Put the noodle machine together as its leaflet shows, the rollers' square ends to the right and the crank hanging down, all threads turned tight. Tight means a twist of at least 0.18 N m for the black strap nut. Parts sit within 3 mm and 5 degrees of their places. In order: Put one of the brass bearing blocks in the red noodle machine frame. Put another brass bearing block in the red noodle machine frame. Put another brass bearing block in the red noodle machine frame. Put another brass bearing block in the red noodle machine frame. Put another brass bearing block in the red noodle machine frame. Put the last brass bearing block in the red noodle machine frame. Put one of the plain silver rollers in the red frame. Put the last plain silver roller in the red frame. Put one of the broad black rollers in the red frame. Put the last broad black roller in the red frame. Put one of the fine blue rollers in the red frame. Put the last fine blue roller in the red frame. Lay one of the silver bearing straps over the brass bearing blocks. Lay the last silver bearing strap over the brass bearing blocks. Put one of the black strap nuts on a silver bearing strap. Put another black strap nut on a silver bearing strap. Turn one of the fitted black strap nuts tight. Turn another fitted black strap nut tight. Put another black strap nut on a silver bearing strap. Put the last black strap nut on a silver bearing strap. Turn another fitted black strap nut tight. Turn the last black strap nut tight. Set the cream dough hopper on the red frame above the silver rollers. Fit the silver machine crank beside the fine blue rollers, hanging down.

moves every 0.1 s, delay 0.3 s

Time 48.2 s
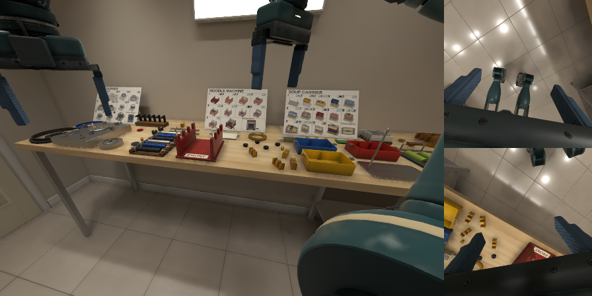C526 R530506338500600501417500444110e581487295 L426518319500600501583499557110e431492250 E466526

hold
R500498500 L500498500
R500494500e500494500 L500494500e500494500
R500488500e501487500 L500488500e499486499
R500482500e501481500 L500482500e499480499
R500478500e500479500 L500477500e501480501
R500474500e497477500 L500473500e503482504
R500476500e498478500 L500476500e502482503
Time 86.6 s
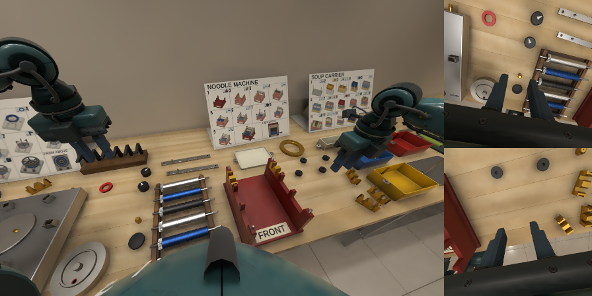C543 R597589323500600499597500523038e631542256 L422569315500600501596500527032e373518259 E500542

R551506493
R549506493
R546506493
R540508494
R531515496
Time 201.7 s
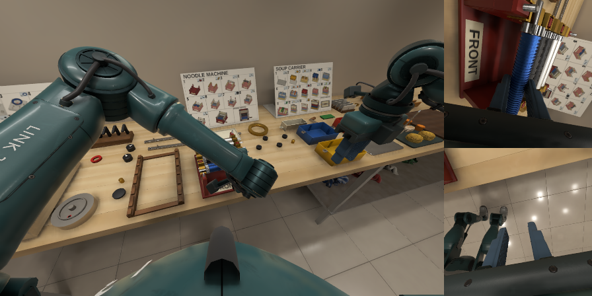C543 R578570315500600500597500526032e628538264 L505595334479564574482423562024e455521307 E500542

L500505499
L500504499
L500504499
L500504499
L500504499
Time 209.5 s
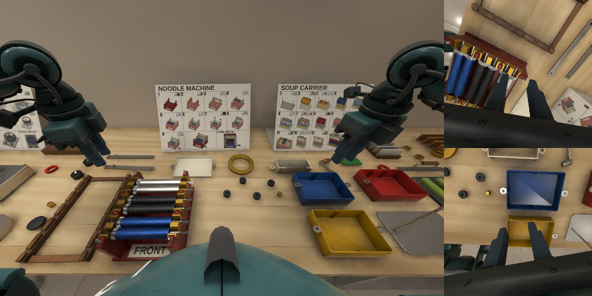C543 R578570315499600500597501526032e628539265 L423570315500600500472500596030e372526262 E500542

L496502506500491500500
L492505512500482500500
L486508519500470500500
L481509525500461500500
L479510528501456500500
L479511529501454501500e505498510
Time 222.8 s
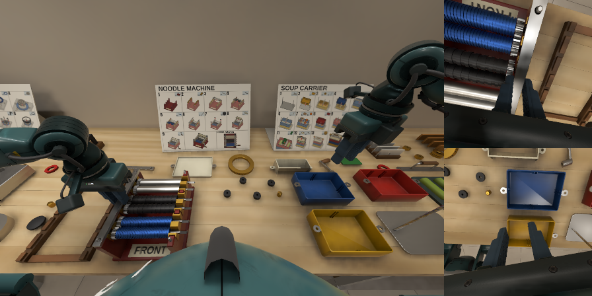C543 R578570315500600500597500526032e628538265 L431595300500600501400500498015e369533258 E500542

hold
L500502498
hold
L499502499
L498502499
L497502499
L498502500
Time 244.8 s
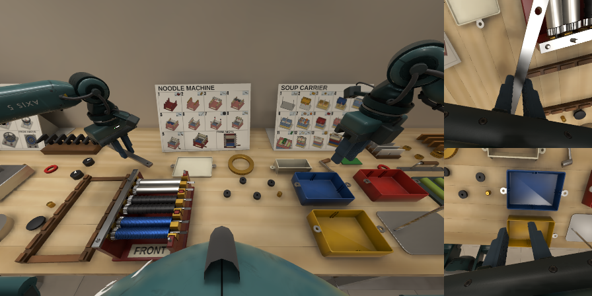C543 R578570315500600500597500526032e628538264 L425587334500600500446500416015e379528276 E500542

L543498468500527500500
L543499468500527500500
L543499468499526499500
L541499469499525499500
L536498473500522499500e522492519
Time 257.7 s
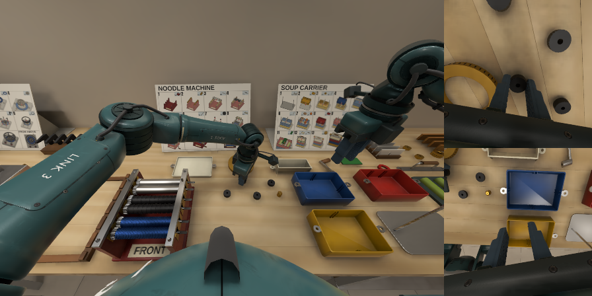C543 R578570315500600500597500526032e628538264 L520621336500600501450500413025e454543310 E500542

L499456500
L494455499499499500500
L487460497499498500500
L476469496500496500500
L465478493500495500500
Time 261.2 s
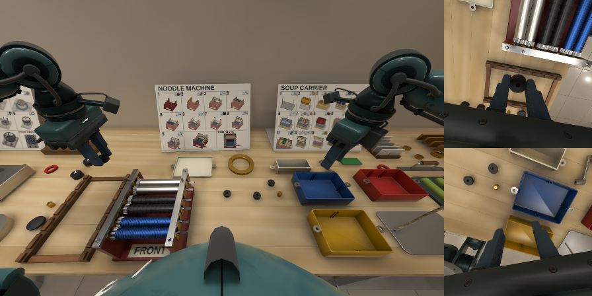C543 R569575315500600500576500566044e625540270 L422570315500600500500500400025e372526261 E500542

R469517501500452500500
R469517501500452500500
R469518501500453501500
R469517501500453501500
R470517501500453501500
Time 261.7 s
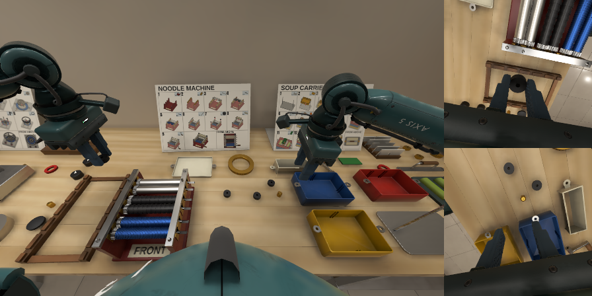C543 R554583316500600500505500600044e619543280 L422570315500600500500500400025e372526261 E500542

R472518501501456500500
R475520501501462500500e482506515
R481524501500471501500
R487527501500481501500
R494524500500490500500
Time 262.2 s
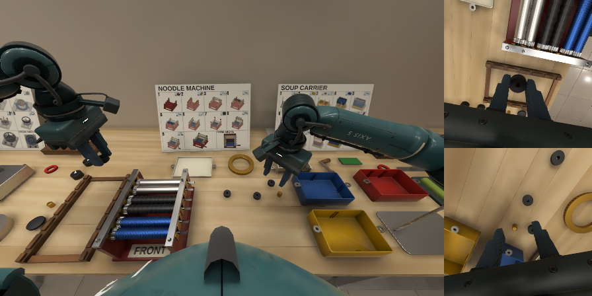C543 R538593316501600500428500570044e609549291 L422570315500600500500500400025e372526261 E500542

R498516500
R500508500
hold
hold
hold
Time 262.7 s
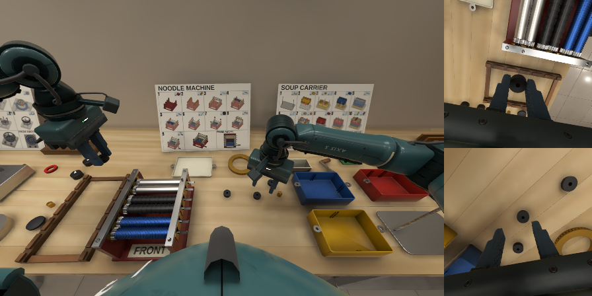C543 R533604317500600500413500550044e604554293 L422570315500600500500500400025e372525261 E500542

R498507502
R497515505
R497523505
R497527504500500501500
R498525502
R499522501
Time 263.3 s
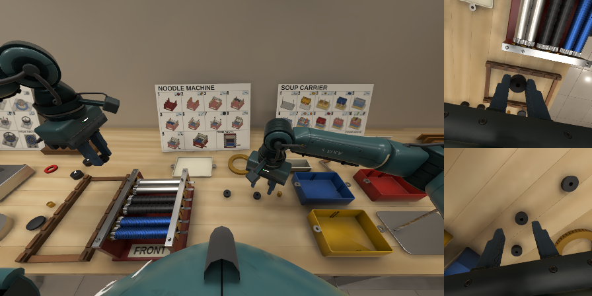C543 R532608318500600500413500550044e603555294 L422570315500600500500500400025e372525261 E500542

R500516500
R500510500
R500505500
R500502500
hold
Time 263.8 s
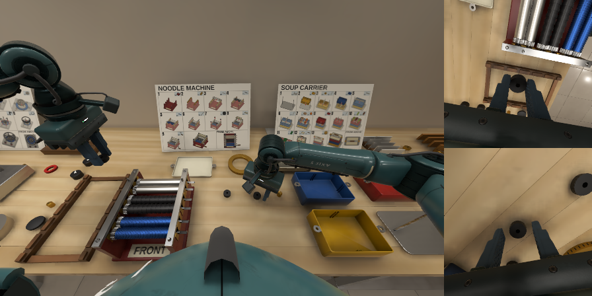C543 R531621319500600500413500550044e602561293 L422570315500600500500500400025e372525261 E500542

hold
R500500500500500500460
R500500500500500500460
R500500500500500500460
R500500500500500500465
hold
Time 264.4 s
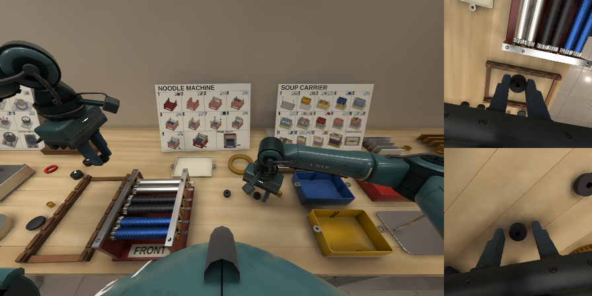C543 R531621319500600500413500550039e602561293 L422570315500600500500500400025e372525261 E500542

hold
R500494500
R500485500
R500473500
R500461500
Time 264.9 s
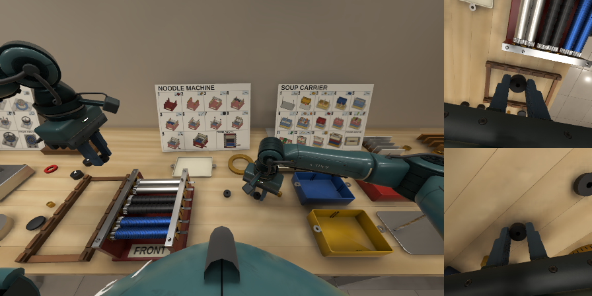C543 R531621319500600500413500550025e602561293 L422570315500600500500500400025e372525261 E500542

R502455500500499500500
R505456500500497499500
R513461499499493499500
R522466499499489500500
R531471498500485500500
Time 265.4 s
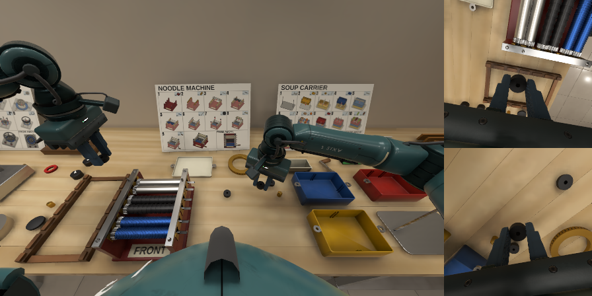C543 R532600319500600501412499548025e603552294 L422570315500600500500500400025e372525261 E500542

R538475497500482500500
R542476497500480500500
R544476497500478500500
R544477497500478499500
R544477497500478499500
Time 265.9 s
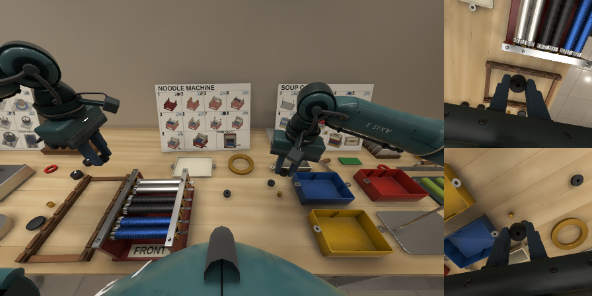C543 R550584318499600500402499521025e616545284 L422570315500600500500500400025e372525261 E500542

R540478497499480499500
R535481497499483499500
R526486498500487500500
R517491499500491500500e505494487
R509495500500495499500
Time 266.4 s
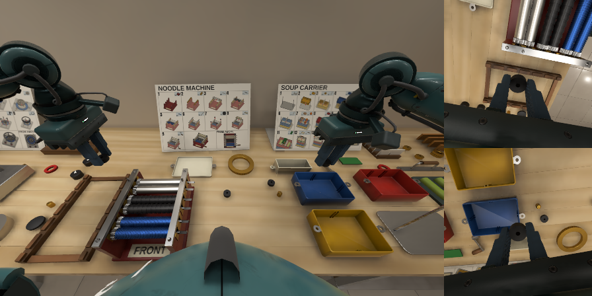C543 R572572316500600500402500482025e626540269 L422570315500600500500500400025e372526261 E500542

R504498500
R501500500
hold
hold
B497499505
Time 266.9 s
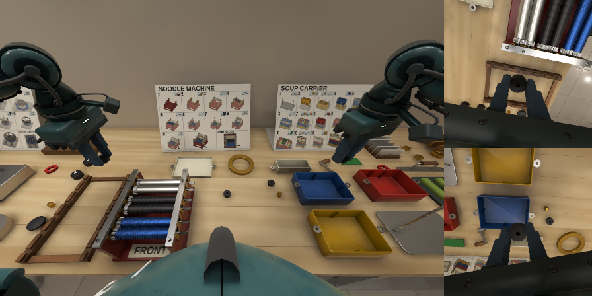C543 R578570316501600500404501474025e628539265 L422570315500600500500500400025e372526261 E500542

B490497518
B480493536
B471490551
B467488559
B466487561
B470488554
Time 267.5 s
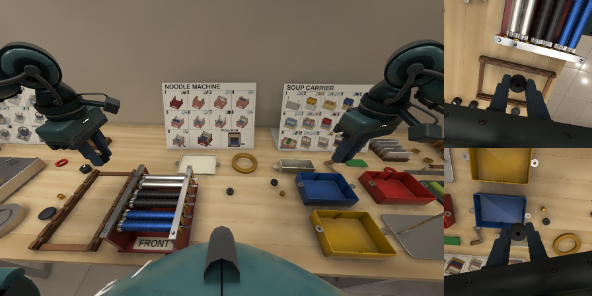C543 R577570315501600500403501474025e627539266 L422571315500600500500500400025e372526256 E500542

B477492541
B488496522
hold
hold
hold
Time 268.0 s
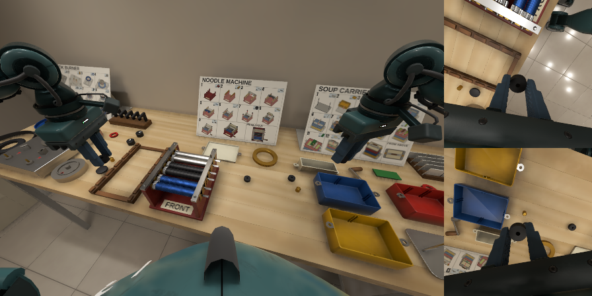C542 R577570316501600500403501474025e627539266 L422570316500600500500500400025e372526261 E500542

hold
hold
hold
hold
R490501499500497500500 L506502507500499500500
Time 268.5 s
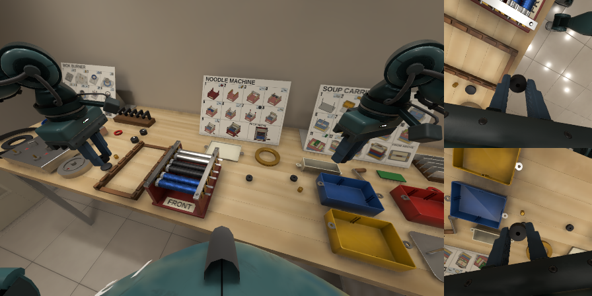C543 R577570316501600500403501474025e628539266 L422570315500600500500500400025e372526261 E500542

R478503497500493500500 L513505516500497500500
R464506496500488500500 L521509528500495500500
R454508495500485500500 L527511535500494500500
R449508495500483500500e477501535 L530511539501493500500
R448508494499483501500e475493534 L531511540501493500500e514496521
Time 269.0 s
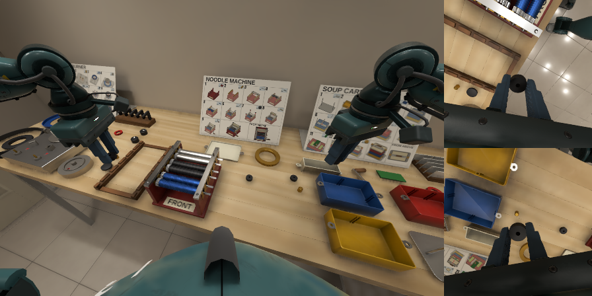C543 R568571315501600500407501464025e625540271 L427572322500600500504500400025e376524269 E500542

R449507494499484501500e472491533 L531512539501493500500e532498536
R449507494500484501500e467496534 L531512540500493500500e536498536
R448508495500483501500 L532512540500493500500
R448509495500483501500 L530512538501493500500
R448508494500483501500 L526509533501494500500
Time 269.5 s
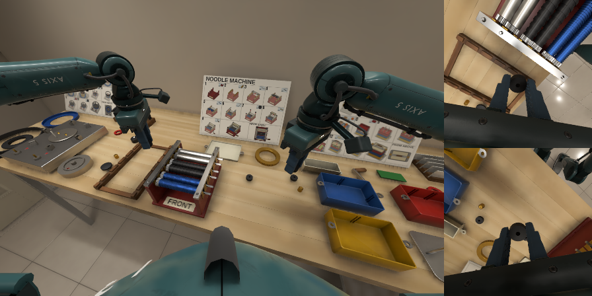C543 R543575312501600500420501440025e614538286 L442578341500600499516499401025e389522285 E500542

R448507494500483501500 L521507527501495500500
R449507494500483501500 L515506519501497500500
R449508494500484501500 L509503512501498500500
R448508494500484500500 L504502506
R450507495501484500500 L501500502
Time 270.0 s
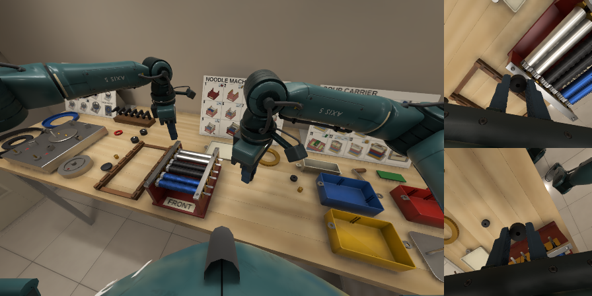C543 R512580308500600500446500416025e585540305 L456583359500600500527500404025e410524302 E500542

R456506495501485501500
R464505496500488501500
R475504497500492501500
R484503498500495501500
hold
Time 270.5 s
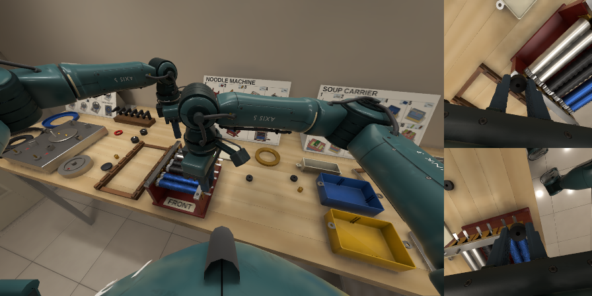C543 R487584306501600500472500404025e561541311 L458584361500600500528500404025e412524302 E500542

R498500500
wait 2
R500501500 L499501500
R501503500 L499503500
R501505499501501499500 L498505500
R500505499 L498505499
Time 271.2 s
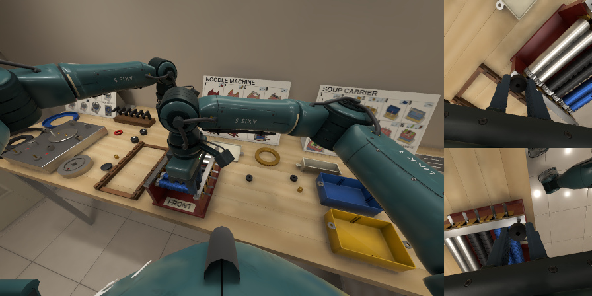C543 R482585305500600500476500403025e557541311 L458584361500600500528500404025e412524302 E500542

R500505499500501500500 L497504499
R500505499500501500500 L497504499
R501505499 L498505499
R500505499 L498505500
R500505500 L499505500
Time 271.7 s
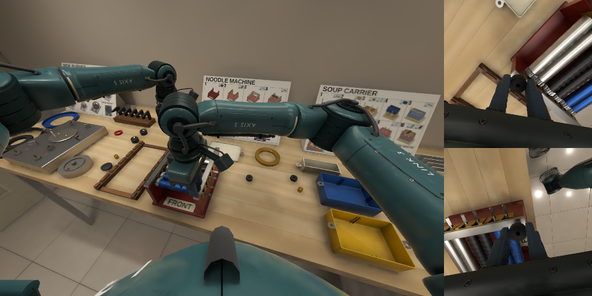C543 R483587305501600501475501403025e557542311 L457586361500600500528500404025e411525302 E500542

R500505501 L499505500
R500504501 L500505500
R500504500 L500504500
R500503500 L500504500
L500505500
